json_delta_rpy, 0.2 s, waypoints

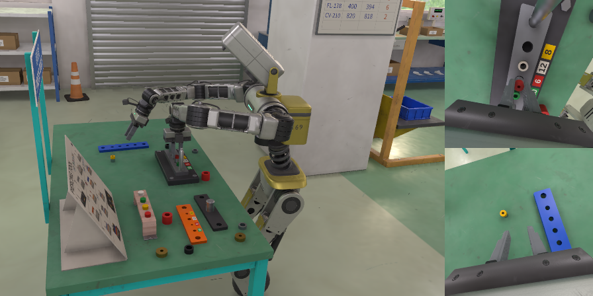R 618 -220 104, 49 9 -87, 18 -98 0, 36. L 404 -67 74, 0 0 -100, -98 -18 0, 18. Base. Camera 505 1631 861, -16 -90 -40, -99 15 6

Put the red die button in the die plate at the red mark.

{"right": {"position": {"x": 0.0, "y": 0.1, "z": 0.2}}, "left": {"position": {"x": 0.0, "y": 0.1, "z": -10.5}, "grip": 0.00}}
